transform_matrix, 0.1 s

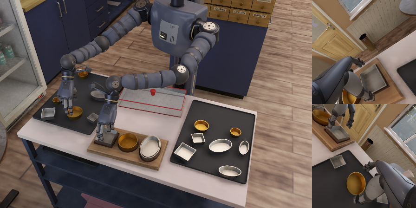R 739 -138 70, 0 0 -100, 83 56 0, 88, tips 15 -5 124, 24 98 125, 6 98 125, -10 40 66, -22 39 60. L 758 119 83, 0 0 -100, -93 -36 0, 93, tips 15 7 124, 23 -101 125, 6 -101 125, -10 -40 65, -22 -40 59. Base. Camera 1306 816 1039, -59 -44 -68, -61 79 2
right matrix: -0.558 0.830 -0.003 0.739 0.830 0.558 0.001 -0.138 0.003 -0.002 -1.000 0.070; gripper: 0.088; thumb: 0.015 -0.005 0.124; index: 0.024 0.098 0.125; middle: 0.006 0.098 0.125; ring: -0.010 0.040 0.066; little: -0.022 0.039 0.060
left matrix: 0.364 -0.931 0.001 0.758 -0.931 -0.364 0.000 0.119 0.001 -0.001 -1.000 0.083; gripper: 0.093; thumb: 0.015 0.007 0.124; index: 0.023 -0.101 0.125; middle: 0.006 -0.101 0.125; ring: -0.010 -0.040 0.065; little: -0.022 -0.040 0.059
base: 0.000 0.000 0.000

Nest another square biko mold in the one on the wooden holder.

right matrix: -0.558 0.830 -0.003 0.739 0.830 0.558 0.001 -0.138 0.002 -0.002 -1.000 0.070; little: -0.021 0.039 0.060
left matrix: 0.360 -0.933 0.001 0.755 -0.933 -0.360 0.000 0.124 0.000 0.000 -1.000 0.085; gripper: 0.086; thumb: 0.015 0.002 0.125; index: 0.023 -0.098 0.125; middle: 0.006 -0.098 0.125; ring: -0.010 -0.040 0.066; little: -0.021 -0.039 0.060
